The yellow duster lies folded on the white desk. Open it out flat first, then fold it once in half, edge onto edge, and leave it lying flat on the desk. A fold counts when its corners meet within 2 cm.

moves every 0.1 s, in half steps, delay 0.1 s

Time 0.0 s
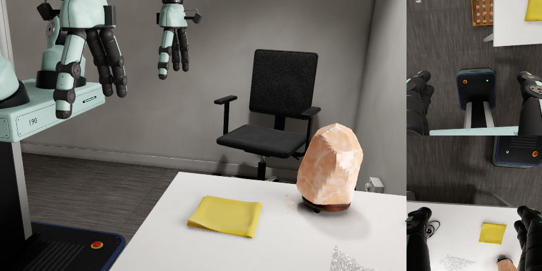C517 R453530411500600500521500598152t500408677i515590678m485590678e374427434 L480530516500600500479500402152t500592677i515409678m485409678e427426579

hold
R510508506500514500500t500504500i500497500m500497500
R527522513500536500500t500507500i500493500m500493500
R539532518500548500500t500510500i500490500m500490500
R541536520500552500500t500510500i500489500m500489500
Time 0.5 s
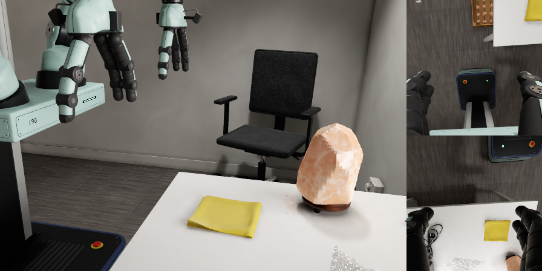C517 R458534413500600500542500591146t500415677i515583679m485583679e379429433 L480530516500600500479500402152t500592677i515409678m485409678e427426579

R539534520500552500500t500509500i500490500m500490500
R539532520500552500500t500507500i500490500m500490500
R539534518498552498500t500506499i500490499m500490499
R539534520498552498500t500506499i500490499m500490499
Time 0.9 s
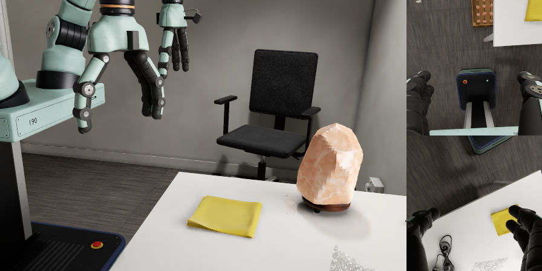C517 R466541417500600500574500568123t500425677i515570678m485570678e388433432 L480530516500600500479500402152t500592677i515409678m485409678e427426579

R539532520500552498500t500507500i500489500m500489500
R539532520500552498500t500508500i500489500m500489500
R539534518500552500500t500508500i500489500m500489500
R539534520500552500500t500508500i500488500m500488500
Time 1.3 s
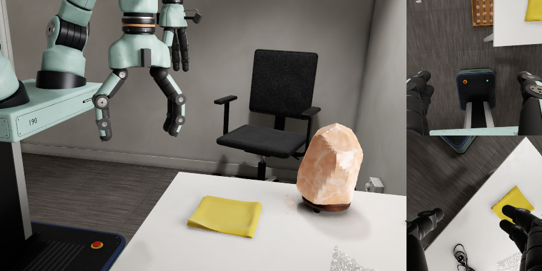C517 R476550422499600500596501529098t500435677i515556678m485556678e398437433 L480530516500600500479500402152t500592677i515409678m485409678e427426579

R539534520500552498500t500508500i500488500m500488500
R539534520500552498500t500509500i500488500m500488500
R539534518500552498500t500509500i500488500m500488500
R539534518500552500500t500509500i500488500m500488500
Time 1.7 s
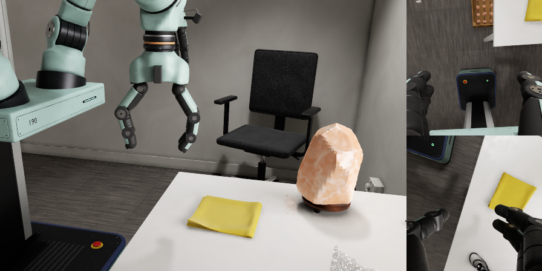C517 R483556426500600500600500495077t500444677i515544678m485544678e407442435 L480530516500600500479500402152t500592677i515409678m485409678e427426579

R539534520500552500500t500509500i500495500m500495500
R541534520498552498500t500510500i500495500m500495500
R541534520498550498500t500511500
R541538520500548498500t500502500i500499500m500499500
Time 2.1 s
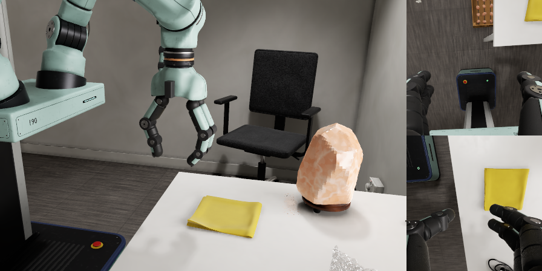C517 R492564430499600500590500457059t500456677i515536678m485536678e417448439 L480530516500600500479500402152t500592677i515409678m485409678e427426579

R543542520500546498500t500506499i500493499m500493499
R545546522500546498500t500502500i500499500m500499500e545542514
R545548522500544498500t500505500
R547552524500542498500i500501500m500501500
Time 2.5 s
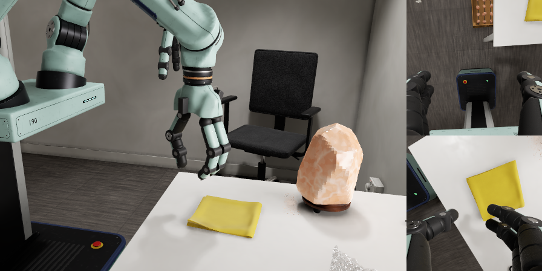C517 R503575435500600500567500426051t500461676i515534678m485534678e427457443 L480530516500600500479500402152t500592677i515409678m485409678e427426579

R549556524500540498500t500509498i500494499m500494499
R549558526500538500500t500502500i500501500m500501500
R537544518500528500500
hold
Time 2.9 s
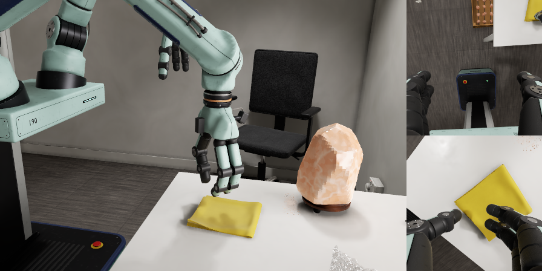C517 R512585440499600500549501413046t500464676i515533678m485533678e437469448 L480530516500600500479500402152t500592677i515409678m485409678e427426579

R502502500
hold
hold
R500510500
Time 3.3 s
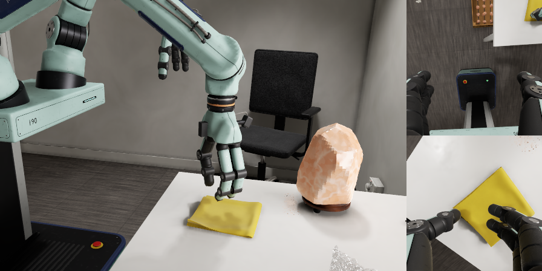C517 R512586440500600500548500412049t500464676i515535678m485535678e437469449 L480530516500600500479500402152t500592677i515409678m485409678e427426579

R500526500
R500532500
R500526500
R500516500
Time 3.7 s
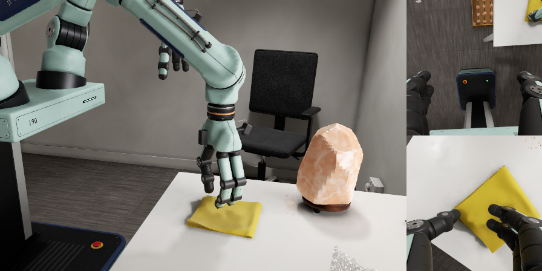C517 R512591440499600500548501412049t500464676i515535678m485535678e439473448 L480530516500600500479500402152t500592677i515409678m485409678e427426579

R500514500
R500510500
hold
R498502500
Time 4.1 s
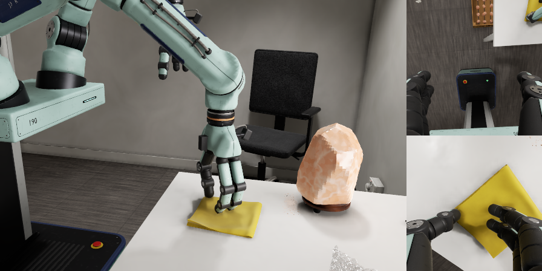C517 R512593440500600500548500412049t500463676i515535678m485535678e439474448 L480530516500600500479500402152t500592677i515409678m485409678e427426579

hold
Rt500499500
R500504500m500501500
R500506500i500501500
hold
R500506500t500499501
Ri500501501m500501501
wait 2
R500502500
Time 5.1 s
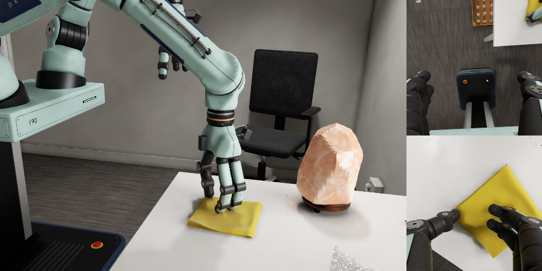C517 R512593440500600500548501412049t500463677i515535678m485535678e439474448 L480530516500600500479500402152t500592677i515409678m485409678e427426579

R500494500i500502500m500502500
R500494500502500500500
R500500500i500501500m500501500
R500504498
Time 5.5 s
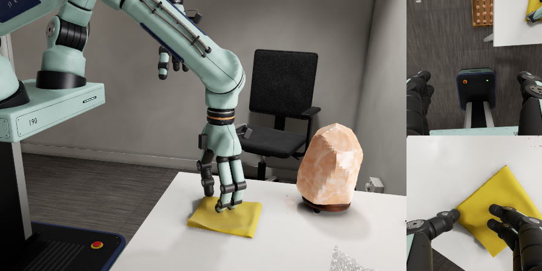C517 R512593440500600501548501412052t500463677i515536678m485536678e439474448 L480530516500600500479500402152t500592677i515409678m485409678e427426579

Ri500499500m500499500
hold
Rt500501500
hold
Rt500505500i500496500m500496500
R502500498t500506500i500495500m500495500
R504500494t500506500i500495500m500495500
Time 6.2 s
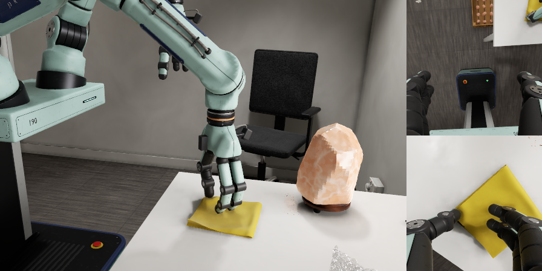C517 R512593439500600501548501412043t500467677i515532678m485532678e439474448 L480530516500600500479500402152t500592677i515409678m485409678e427426579

R504500494t500506500i500495500m500495500
R502500494t500506500i500495500m500495500
R502500494t500506500i500495500m500495500
R504500494500500502500t500506500i500495500m500495500
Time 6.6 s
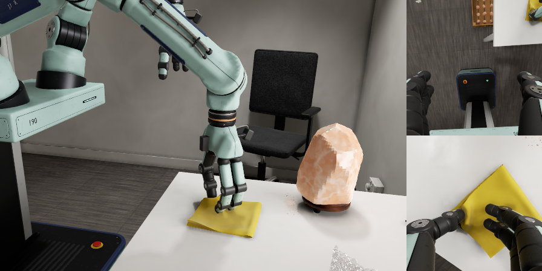C517 R513593438500600501548501412032t500473677i515528678m485528678e439475447 L480530516500600500479500402152t500592677i515409678m485409678e427426579

R504500494t500506500i500495500m500495500
R504500494t500506500i500495500m500495500
R504500494t500506500i500494500m500494500
R504500496t500506500i500494500m500494500
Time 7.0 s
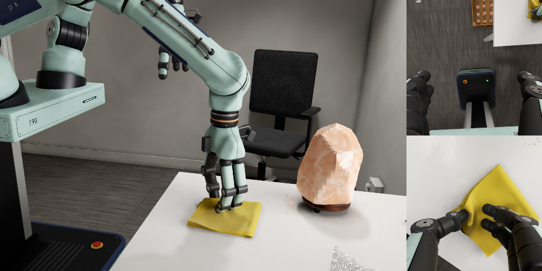C517 R514593436499600502548502412018t500481677i515521678m485521678e440477447 L480530516500600500479500402152t500592677i515409678m485409678e427426579

R502502496t500506500i500494500m500494500
R502500494502500500500t500507500i500494500m500494500
R502500494t500507500i500494500m500494500
R504500494t500507500i500494500m500494500
